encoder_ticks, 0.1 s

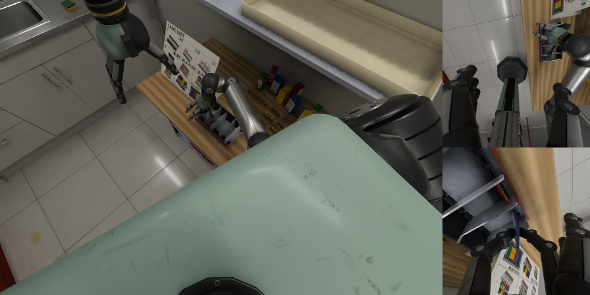R joints 21 4 10 77 -62 -80 -29, 605 -225 101, 23 12 -96, 14 98 16, 0, tips 0 -10 145, 23 85 142, 0 8 147, -23 84 142. L joints 130 3 -110 92 -71 40 -91, 484 -39 503, 0 0 -100, 0 -100 0, 126, tips 0 76 145, 23 -74 147, 0 -74 147, -23 -74 147. Torso joints 916. Base. Head -31 66. Camera 107 -32 819, 35 -21 -91, -52 -86 0
2282,2089,2159,2919,1346,1143,1719,0,0,-10,145,23,85,142,0,8,147,-23,84,142,3532,2082,798,3099,1242,2498,1013,126,0,76,145,23,-74,147,0,-74,147,-23,-74,147,916,0,0,2048,1694,2798

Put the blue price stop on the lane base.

2294,2106,2144,2881,1324,1178,1677,0,0,-5,143,23,84,142,0,2,145,-23,83,143,3532,2082,798,3099,1242,2498,1013,126,0,76,145,23,-74,147,0,-74,147,-23,-74,147,916,0,0,2048,1694,2798
